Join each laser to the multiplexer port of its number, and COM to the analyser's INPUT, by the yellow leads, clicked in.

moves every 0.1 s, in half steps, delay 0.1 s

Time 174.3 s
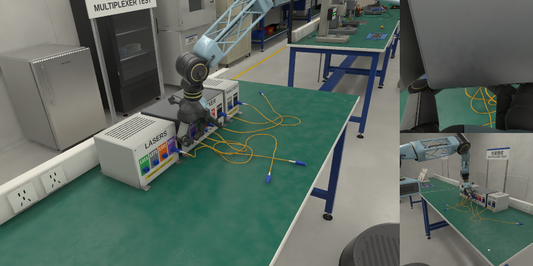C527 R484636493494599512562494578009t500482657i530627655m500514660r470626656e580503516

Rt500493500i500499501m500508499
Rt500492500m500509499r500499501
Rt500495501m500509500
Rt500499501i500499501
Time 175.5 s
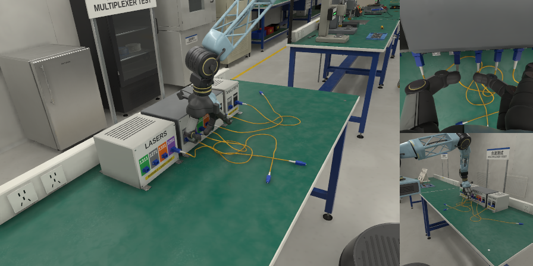C527 R497630494493599512564495577024t500476658i530625657m500523660r470625656e589489522

R605472580496512517500e589404549
R603478589496514520500e588410541
R595484595499514520500e583422531
R591488600499514520500
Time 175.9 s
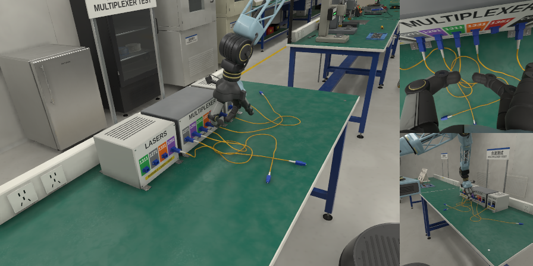C527 R517625510481597512570505571023t500476658i530625657m500522660r470625656e606471530

R586492604502514517500
R583494607503514515500
R579496608504514511500e564470532
R580496611505516507500e567484541
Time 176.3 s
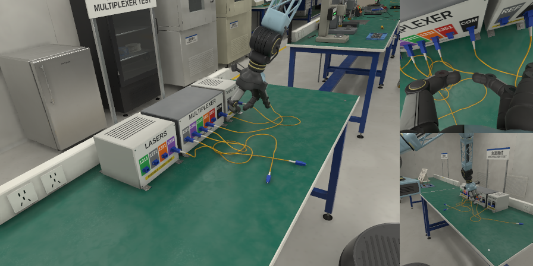C527 R534623531470594515575514564023t500476658i530625657m500522660r470625656e620461535

R578498613503516503500
R576500613503516500500
R573500613504518498500
R571500615504518498500e549494525
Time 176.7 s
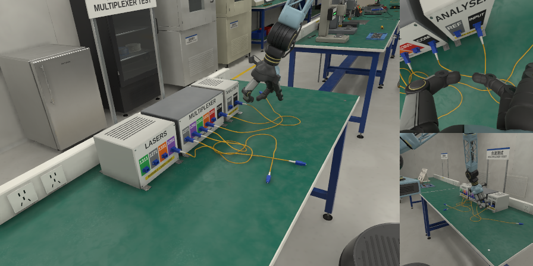C527 R550623554470593521582514556023t500476658i530625657m500522660r470625656e632459542

R571500615501518498500e549496525
R574500615501516498500e545498524
R573500613503516500500e542498521
R573500613504518498500e539502522
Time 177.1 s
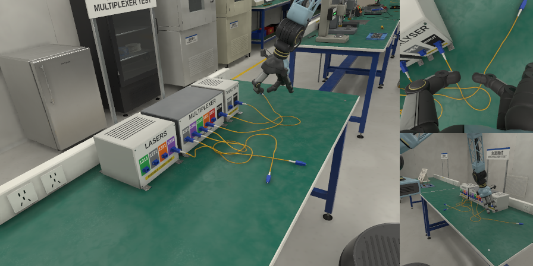C527 R565623577474593525588512546023t500476658i530625657m500522660r470625656e642458547

R573500613504520498500
R571500609501518498500e539508524
R561500599498516496500e553520536
R550500587495514493500e564530545
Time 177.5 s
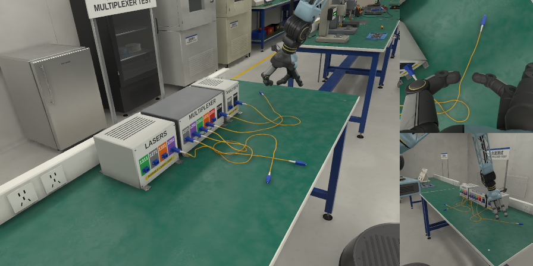C527 R580623599478593529593511534023t500476658i530625657m500522660r470625656e651460552

R539502578494514492500e566540549
R522508587489516488500
R504518599483518483500
R478528593480518484500
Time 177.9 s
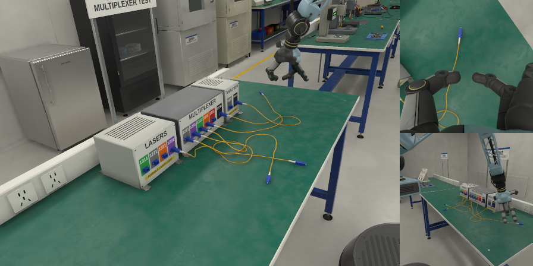C527 R587624616488596525597506523023t500476658i530625657m500522660r470625656e663474564

R453534570481516485500
R434536552483512486500
R435552542486510489500
R447570537491508492500
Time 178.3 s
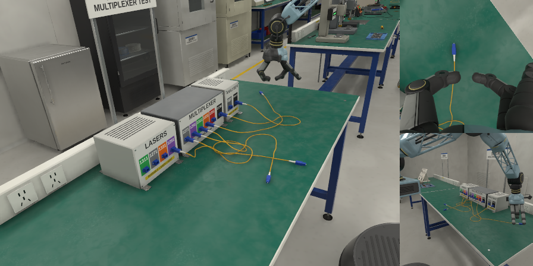C527 R578631630500599511599498513023t500476658i530625657m500522660r470625656e655497572

R464568522498506496500
R480552509
R492528504
hold
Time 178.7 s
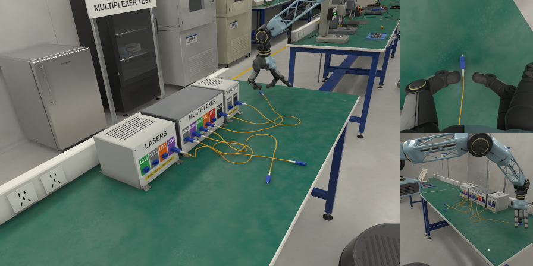C527 R572644634504600507599496509023t500476658i530625657m500522660r470625656e648510573

hold
hold
hold
R496512505502496501500
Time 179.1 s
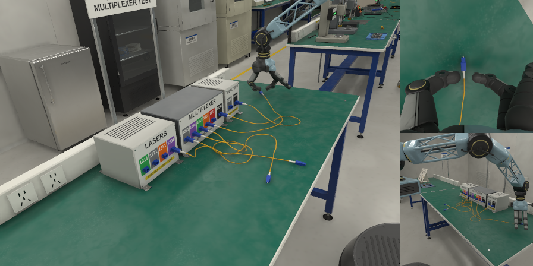C527 R572644634503600508599496509023t500476658i530625657m500522660r470625656e648510573

R494524508502492501500
R495530506
R497524503
R498516499
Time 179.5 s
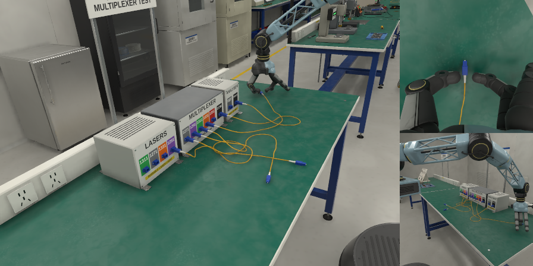C527 R571649636503600509599496513023t500476658i530625657m500522660r470625656e647515573

R498512499
R500508500
hold
Rt500501500i500499501m500496499r500499501
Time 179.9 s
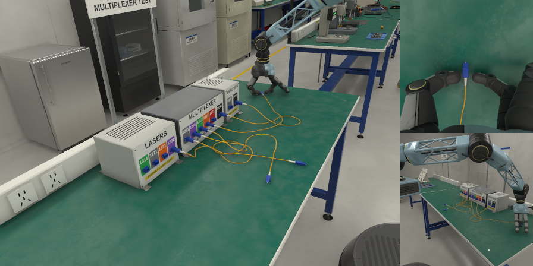C527 R571650636502600509599497513022t500477657i530625657m500522660r470625656e647515573

Rt500504498i500496504m500491496r500495504
R500506500500500500500t500507497i500492507m500487494r500491507
Rt500512495i500491507m500481490r500492507
Rt500518491i500492507m500475484r500492506
Rt500519490i500493506m500474483
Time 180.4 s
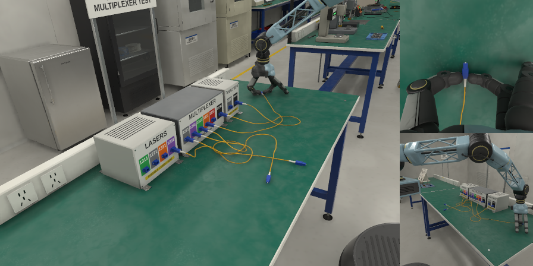C527 R571651636502600509599496513007t500482655i530616664m500512656r470620661e646516573

Rt500520489i500492505m500472481r500490508
R498502499t500521488m500470479r500491507
R498500499t500521487i500497502m500469477
R497494497m500468477
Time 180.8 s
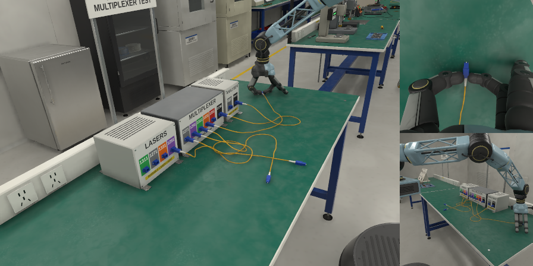C527 R571650636504599509599495513006t500484656i530608670m500513658r470615665e646515573

R497488497
R498480499
R501472498
R500470500t500521486i500502499m500468475r500498501
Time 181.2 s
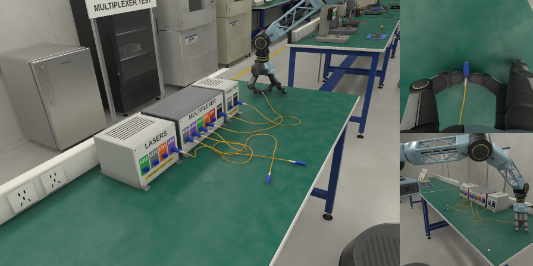C527 R571647636503600509599496513006t500484657i530606671m500513659r470609669e647513573

R500476500
R500486500
Rr500497502
Rr500496502
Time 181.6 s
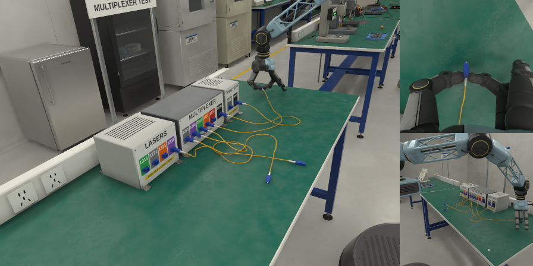C527 R571643636502600509599497513006t500484657i530608670m500513659r470607670e648510573

hold
hold
Ri500510492r500517488
Ri500511491r500520486
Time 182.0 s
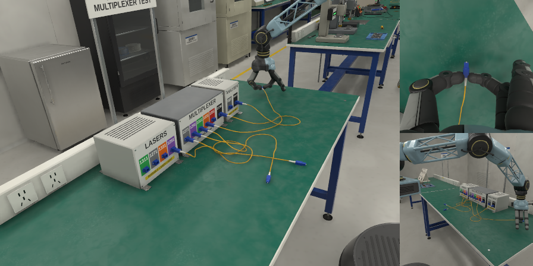C527 R571643636502600509599497513006t500484657i530610669m500513659r470607671e648510573

Ri500513490r500519486
Ri500512490r500510491
hold
hold
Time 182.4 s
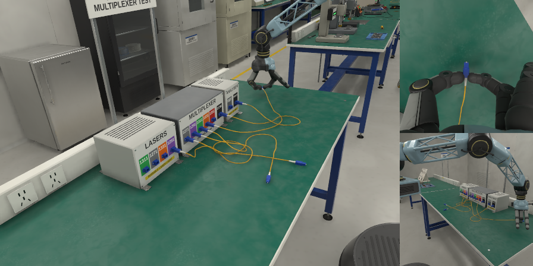C527 R571643636502600509599497513006t500484657i530624657m500513659r470622659e648510573

Rr500504496
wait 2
R503482497
R508462494e509462495
R525438485502498501500e526432493
R542430470502494501500
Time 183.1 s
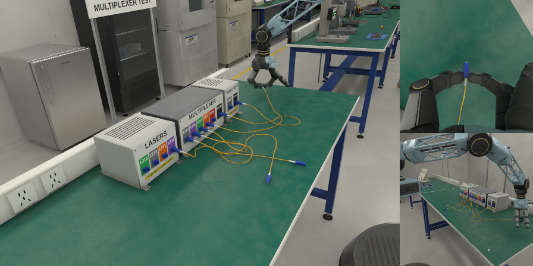C527 R572638635502600510599497513006t500484657i530624658m500513659r470623659e651503572

R561436457505490504500
R571450447509488508500
R562464430514486511500
R533470408517484514500
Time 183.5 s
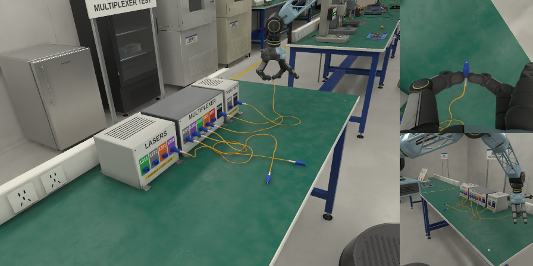C527 R584627626497599515598500520006t500484657i530624658m500513659r470623659e664482568

R503478392517482517500
R478488391514484514500
R461494402511486512500
R449498407508486509500
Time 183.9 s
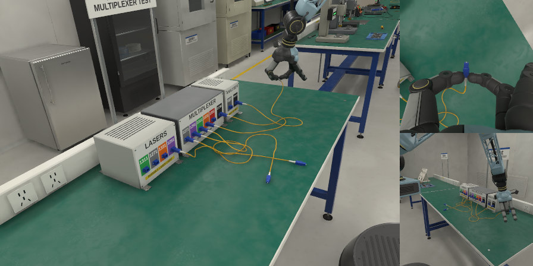C527 R583623606484595526595507531006t500484657i530624658m500513659r470623659e656463556

R446498407505486509500
R446500405504486508500
R441500398501486506500
R436502389499486502500
